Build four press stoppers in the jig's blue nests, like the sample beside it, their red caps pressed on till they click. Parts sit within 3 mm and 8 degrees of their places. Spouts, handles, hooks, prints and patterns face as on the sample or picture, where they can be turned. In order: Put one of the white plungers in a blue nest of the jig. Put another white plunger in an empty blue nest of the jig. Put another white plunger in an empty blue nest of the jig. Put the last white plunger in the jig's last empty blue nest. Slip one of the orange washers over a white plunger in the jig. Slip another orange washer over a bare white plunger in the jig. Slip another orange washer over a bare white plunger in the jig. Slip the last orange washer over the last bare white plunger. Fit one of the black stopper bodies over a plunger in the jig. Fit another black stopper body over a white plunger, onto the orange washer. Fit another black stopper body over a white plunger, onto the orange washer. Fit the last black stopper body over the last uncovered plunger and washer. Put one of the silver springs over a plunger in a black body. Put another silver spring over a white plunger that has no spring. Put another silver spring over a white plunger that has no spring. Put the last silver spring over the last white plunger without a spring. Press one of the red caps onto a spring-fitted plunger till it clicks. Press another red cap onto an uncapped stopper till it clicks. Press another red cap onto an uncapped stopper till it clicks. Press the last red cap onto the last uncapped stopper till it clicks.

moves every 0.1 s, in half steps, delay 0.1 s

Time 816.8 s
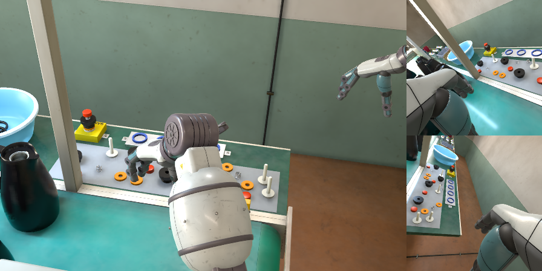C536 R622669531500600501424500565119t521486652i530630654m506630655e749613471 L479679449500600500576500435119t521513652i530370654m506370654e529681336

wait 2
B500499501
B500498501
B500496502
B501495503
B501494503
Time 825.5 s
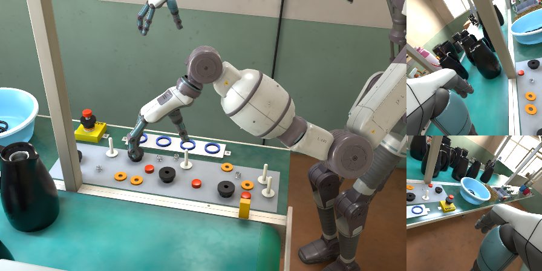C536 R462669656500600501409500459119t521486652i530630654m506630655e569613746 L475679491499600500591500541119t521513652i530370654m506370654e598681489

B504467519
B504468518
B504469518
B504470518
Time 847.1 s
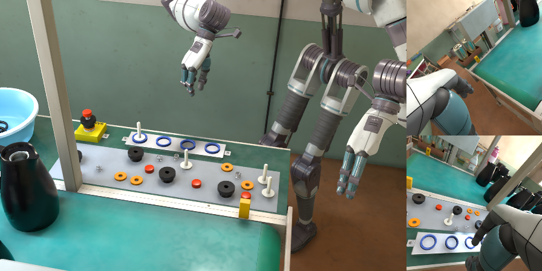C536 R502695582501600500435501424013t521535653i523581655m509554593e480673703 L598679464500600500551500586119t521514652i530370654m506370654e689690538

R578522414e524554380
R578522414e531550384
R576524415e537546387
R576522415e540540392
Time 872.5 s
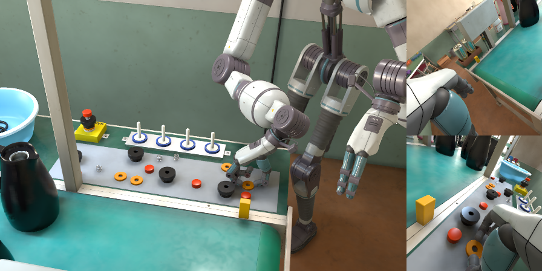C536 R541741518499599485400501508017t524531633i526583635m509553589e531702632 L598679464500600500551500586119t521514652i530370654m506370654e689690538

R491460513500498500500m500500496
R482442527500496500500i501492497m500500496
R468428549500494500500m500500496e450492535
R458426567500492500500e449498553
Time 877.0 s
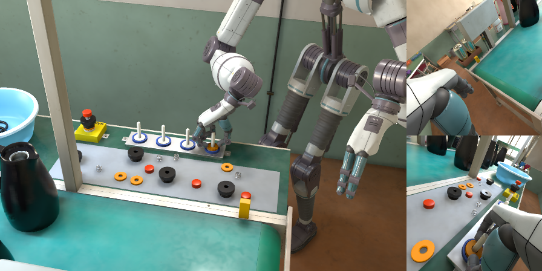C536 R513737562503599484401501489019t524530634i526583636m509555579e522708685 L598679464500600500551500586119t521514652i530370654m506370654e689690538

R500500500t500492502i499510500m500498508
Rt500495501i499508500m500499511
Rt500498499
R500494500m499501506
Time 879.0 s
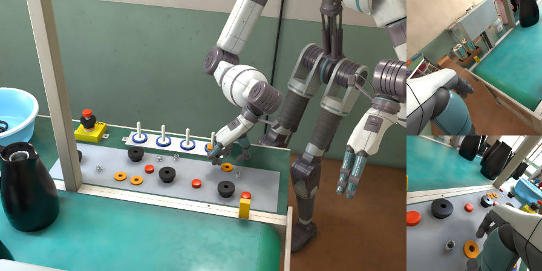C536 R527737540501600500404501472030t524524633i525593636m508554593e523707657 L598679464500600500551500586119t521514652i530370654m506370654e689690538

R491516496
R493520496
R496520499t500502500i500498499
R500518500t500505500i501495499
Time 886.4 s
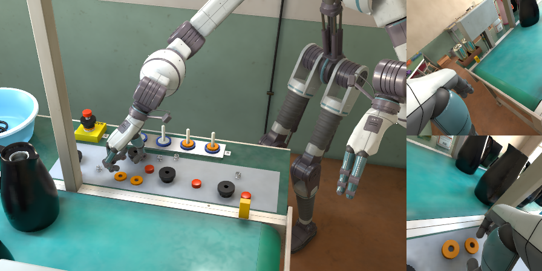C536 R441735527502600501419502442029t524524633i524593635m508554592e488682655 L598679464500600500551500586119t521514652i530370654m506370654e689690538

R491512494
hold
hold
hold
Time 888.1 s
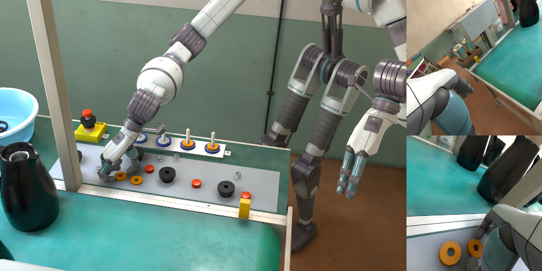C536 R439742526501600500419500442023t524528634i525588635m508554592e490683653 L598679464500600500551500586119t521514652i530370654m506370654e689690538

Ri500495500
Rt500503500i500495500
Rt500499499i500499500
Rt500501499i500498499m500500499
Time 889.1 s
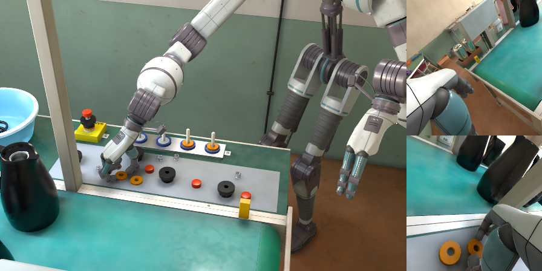C536 R439740526501600500419501442018t524531633i525584635m508554587e489683655 L598679464500600500551500586119t521514652i530370654m506370654e689690538

R531446547i501495499e485500556
R541442559e484500568
R548442567
R552444569
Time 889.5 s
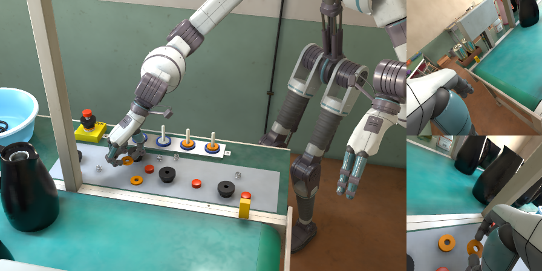C536 R446728537500600499419500442017t524531633i526583635m508555585e487683668 L598679464500600500551500586119t521514652i530370654m506370654e689690538

R552448569502498498500
R551452571
R553458574e496494571
R554464576e498492571
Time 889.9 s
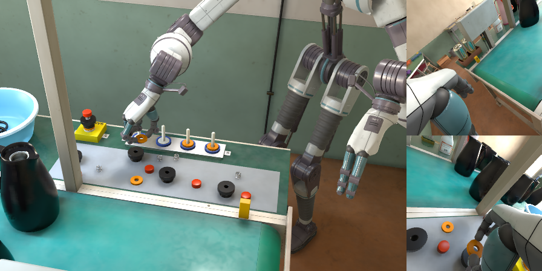C536 R457718552500600499419500441017t524531633i526583635m508555585e486683683 L598679464500600500551500586119t521514652i530370654m506370654e689690538

R558478579e504496574
R556494576e510500571
R542520557e515506556
R524534531e515508536
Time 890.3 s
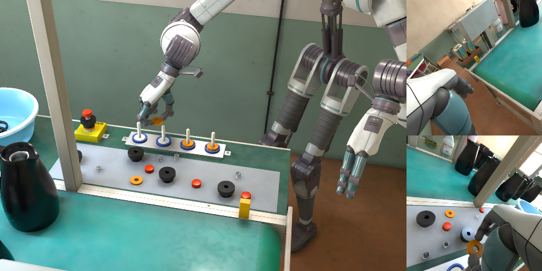C536 R468714568500600500419500441017t524531633i526583635m508555585e488683698 L598679464500600500551500586119t521514652i530370654m506370654e689690538

R510532512
R504512503
hold
hold
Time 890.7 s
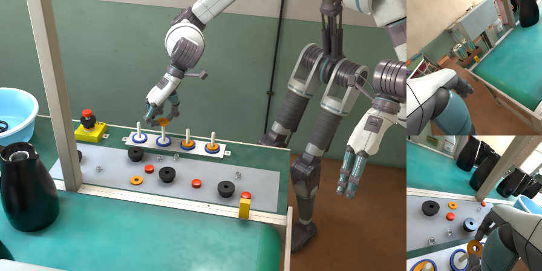C536 R470719570500600500419500441017t524531633i526583635m508555585e489684700 L598679464500600500551500586119t521514652i530370654m506370654e689690538

hold
hold
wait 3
R502504500
R502510500
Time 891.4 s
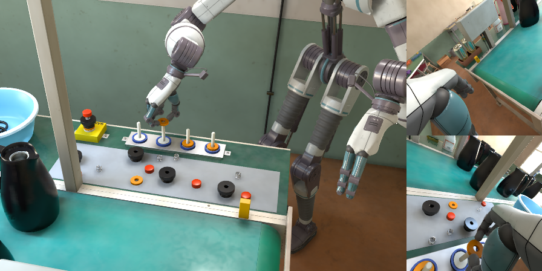C536 R470719570501600500419501441017t524531633i526583635m508555585e489684700 L598679464500600500551500586119t521514652i530370654m506370654e689690538

R502516498
R502516498
R502518500
R500520502
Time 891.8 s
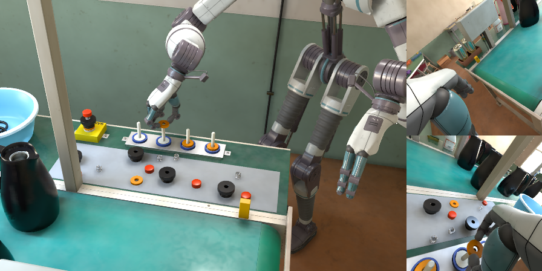C536 R471722570501600500419501441017t524531633i526583635m508555585e491685700 L598679464500600500551500586119t521514652i530370654m506370654e689690538

R500526500
R500532500
R500540500
R500544500
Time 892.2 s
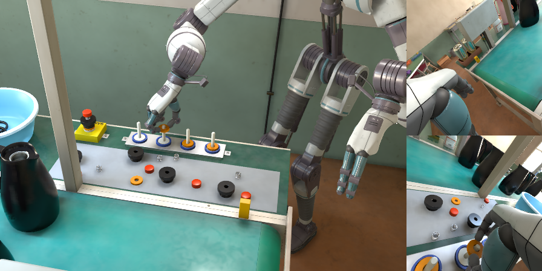C536 R471727570501600500419501441017t524531633i526583635m508555585e493687701 L598679464500600500551500586119t521514652i530370654m506370654e689690538

R502542500e509506506
R500536502e505504505
R500530502
R502524500t500501500i500496499
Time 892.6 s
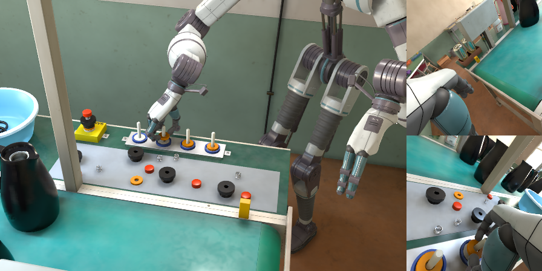C536 R471735570501600500419501441018t524531633i526584635m508555585e494688702 L598679464500600500551500586119t521514652i530370654m506370654e689690538

Ri500499500
Rt500499500i501500500
Ri500501500
Rt500498500
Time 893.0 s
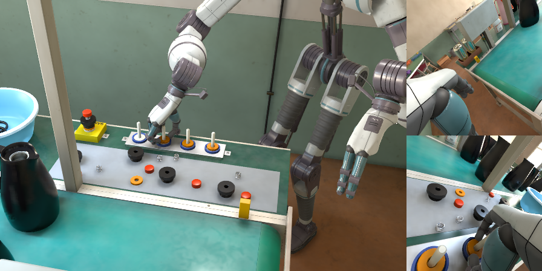C536 R471737570501600500419501441019t524531633i526585636m508555585e495689702 L598679464500600500551500586119t521514652i530370654m506370654e689690538

Ri500501500
Rt500496500i500503500
Rt500494500i499508499m500500502
Ri498510500m500499505
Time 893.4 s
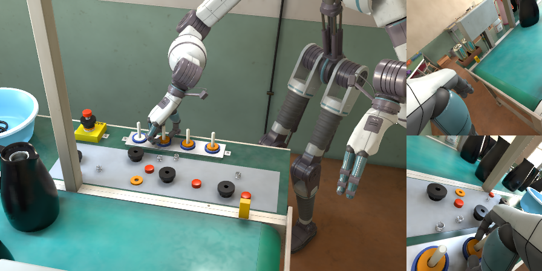C536 R471737570501600500419501441022t524528633i526586635m508555585e495689702 L598679464500600500551500586119t521514652i530370654m506370654e689690538

Ri498509500m500498506
Rm500499507
Ri500499500m500501506
Rm500502505
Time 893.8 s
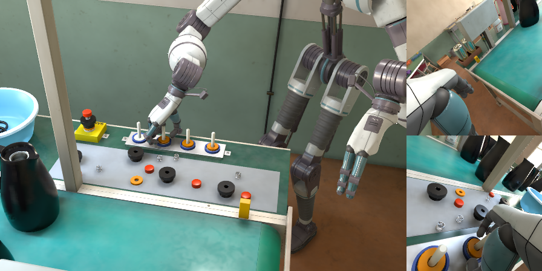C536 R471737570501600500419501441031t524524633i524596635m508553592e495689702 L598679464500600500551500586119t521514652i530370654m506370654e689690538

Ri501497500m500501502
R500498500i500498500m500500499
Rm500500498
Rm500500498
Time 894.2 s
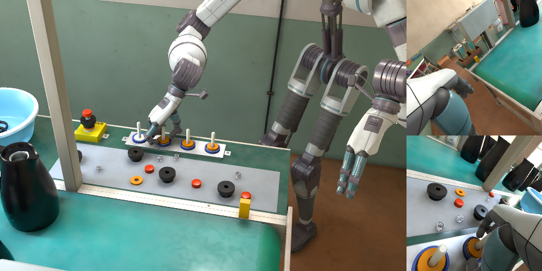C536 R471737570501600500419501441030t524524633i524593635m508555595e495689702 L598679464500600500551500586119t521514652i530370654m506370654e689690538

hold
hold
hold
R500468500
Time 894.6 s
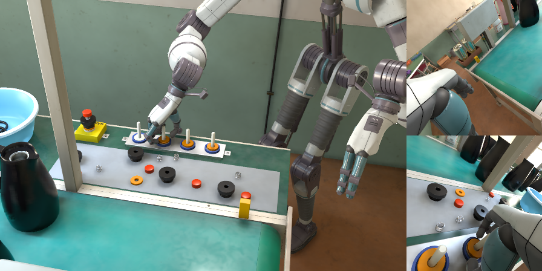C536 R471737570501600500419501441030t524524633i524593635m508555593e495689702 L598679464500600500551500586119t521514652i530370654m506370654e689690538

R498434498500502500500
R496408491500506500500e475480481
R493408482500510500500e475484462
R487426463500522500500e485498432
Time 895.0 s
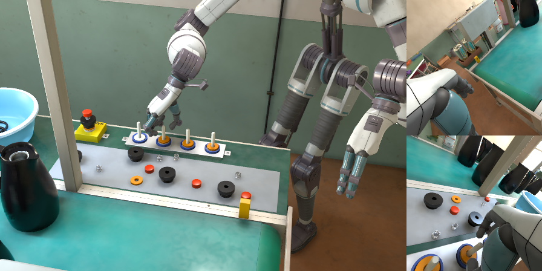C536 R470723569500600500417500444030t524524633i524593635m508555593e491686698 L598679464500600500551500586119t521514652i530370654m506370654e689690538

R482456446502532498500
R480474435502536500500
R478486435502538500500
R480494437502538500500
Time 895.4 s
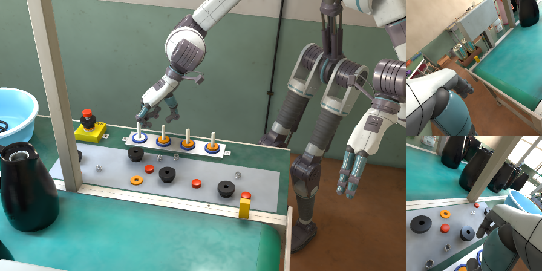C536 R467714558501600500407501463030t524524633i524593635m508555593e492689677 L598679464500600500551500586119t521514652i530370654m506370654e689690538

R480496437502538502500
R480504437502538502500
R478510437500538502500e517494403
R478514437500536502500e517490405
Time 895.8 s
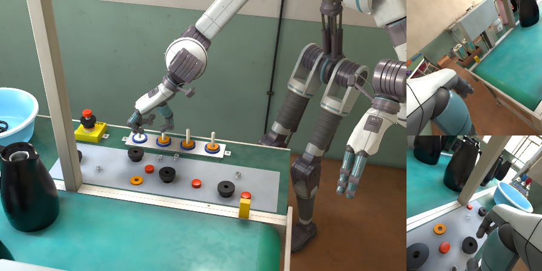C536 R462714545501600500400501491030t524524633i524593635m508555593e496689656 L598679464500600500551500586119t521514652i530370654m506370654e689690538

R478518437502536502500e523490405
R480530437502538500500e529488404
R482538437500538502500
R481556439500536502500
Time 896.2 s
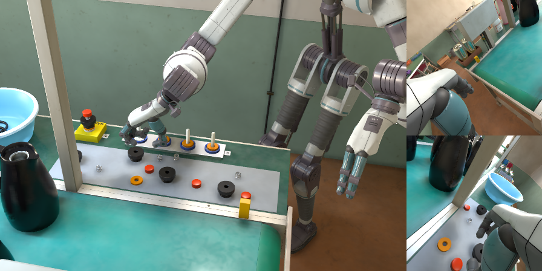C536 R458718532502600500402502518030t524524633i524593635m508555593e502686636 L598679464500600500551500586119t521514652i530370654m506370654e689690538

R482576446500532502500
R487580461500522502500
R494572478500512502500
R497544493500506502500
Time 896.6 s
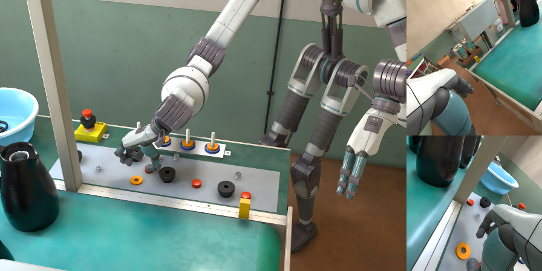C536 R455733522502600501407501537030t524524633i524593635m508555593e509684623 L598679464500600500551500586119t521514652i530370654m506370654e689690538

hold
hold
hold
hold
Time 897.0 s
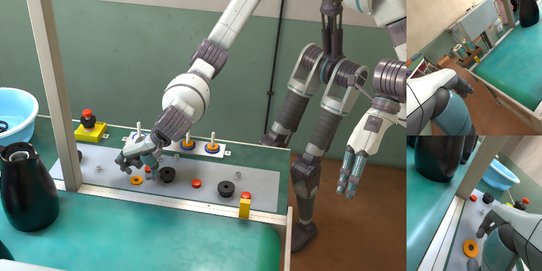C536 R455737522501600500408501539030t524524633i524593635m508555593e510684622 L598679464500600500551500586119t521514652i530370654m506370654e689690538

hold
R492510500
R487518502e494496501
R490522500e496498501
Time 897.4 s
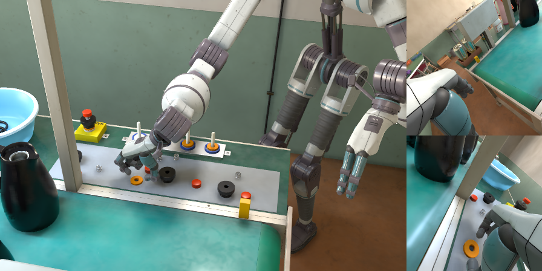C536 R453739522501600500408501538030t524524633i524593635m508555593e509684622 L598679464500600500551500586119t521514652i530370654m506370654e689690538

R496520499t500501500i500498500
R500516500t500505500i501495500
R502510500
Ri501495500
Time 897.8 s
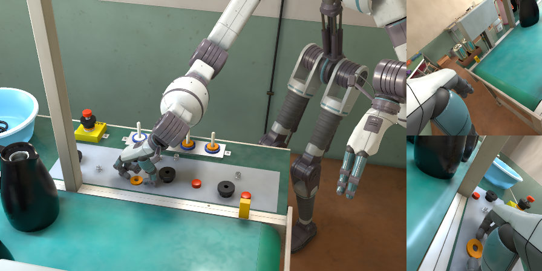C536 R453742522501600500408501538024t524527633i525589635m508555593e510684622 L598679464500600500551500586119t521514652i530370654m506370654e689690538

Rt500503500i501495500
R500502500t499503500i500495500
Rt500503500i500495500
Rt500499500i500499500
Rt500501499i500498499m500500497
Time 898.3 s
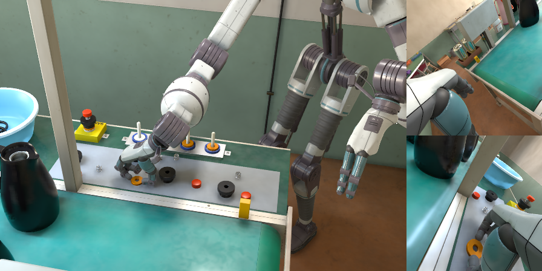C536 R453742522501600500408501538020t524529634i525584635m508555593e510684622 L598679464500600500551500586119t521514652i530370654m506370654e689690538

Rm500499496
Rt500504499i500496499
R500494500m500500496
R500482500m500500496
R499456506500498500500
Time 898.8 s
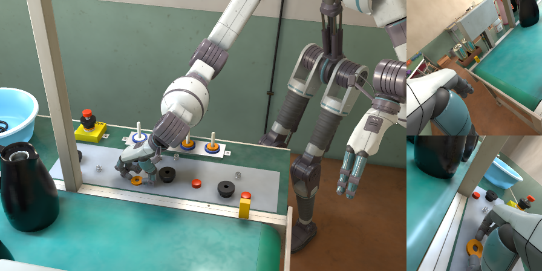C536 R453741522501600500408501538018t524530633i525584635m508554588e509684622 L598679464500600500551500586119t521514652i530370654m506370654e689690538

R498436518500494500500t500503499i500496499m500500498
R496428550500486500500e465510564
R495430578500478500500e456518599
R493440598500474500500e454522619
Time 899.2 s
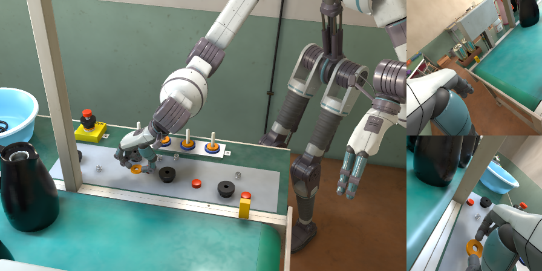C536 R453728528500600500405500532018t524531634i525584635m508554585e503686635 L598679464500600500551500586119t521514652i530370654m506370654e689690538

R493450607500470498500e459520626
R492460611500470498500e461512633
R492464611500468498500e465504636
R494476615500468498500e472498641
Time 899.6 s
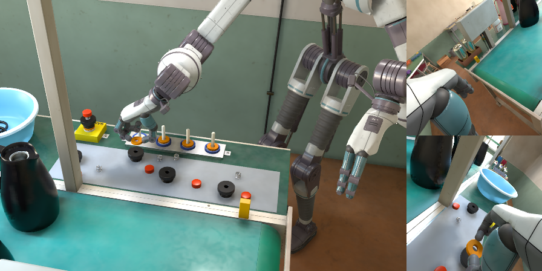C536 R451717550500600499401500511018t524531633i525584635m508554585e494689663 L598679464500600500551500586119t521514652i530370654m506370654e689690538

R494490613502468498500e478494642
R494508593500474498500e488492620
R495528566500482498500
R497524534500490498500
